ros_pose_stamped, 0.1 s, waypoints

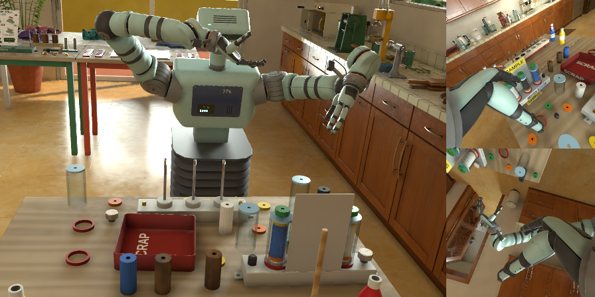R 488 54 1299, 51 78 36, -18 51 -84, 81, tips 13 -10 103, 18 89 104, 3 90 105. L 655 243 1135, -9 -40 -91, -97 23 0, 81, tips 13 10 103, 18 -89 104, 3 -90 105. Base. Camera 1814 -223 1518, -92 14 -37, 13 99 7
right_pose: {position: {x: 0.4884, y: 0.0540, z: 1.2986}, orientation: {x: -0.491, y: 0.278, z: -0.055, w: 0.824}}
right_gripper: {position: 0.0806}
right_thumb: {thumb_x: 0.0127, thumb_y: -0.0104, thumb_z: 0.1033}
right_index: {index_x: 0.0178, index_y: 0.0890, index_z: 0.1043}
right_middle: {middle_x: 0.0034, middle_y: 0.0897, middle_z: 0.1053}
left_pose: {position: {x: 0.6550, y: 0.2428, z: 1.1354}, orientation: {x: 0.607, y: -0.767, z: 0.130, w: 0.164}}
left_gripper: {position: 0.0806}
left_thumb: {thumb_x: 0.0127, thumb_y: 0.0103, thumb_z: 0.1033}
left_index: {index_x: 0.0178, index_y: -0.0890, index_z: 0.1043}
left_middle: {middle_x: 0.0035, middle_y: -0.0895, middle_z: 0.1052}
base: {forward: 0.0000, left: 0.0000, turn_left: 0.000}

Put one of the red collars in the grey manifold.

right_pose: {position: {x: 0.5326, y: 0.0164, z: 1.3126}, orientation: {x: -0.349, y: 0.445, z: -0.033, w: 0.824}}
right_thumb: {thumb_x: 0.0126, thumb_y: -0.0103, thumb_z: 0.1033}
right_middle: {middle_x: 0.0034, middle_y: 0.0896, middle_z: 0.1053}
left_pose: {position: {x: 0.6547, y: 0.2429, z: 1.1349}, orientation: {x: 0.607, y: -0.767, z: 0.130, w: 0.164}}
base: {forward: -0.0004, left: -0.0003, turn_left: 0.001}
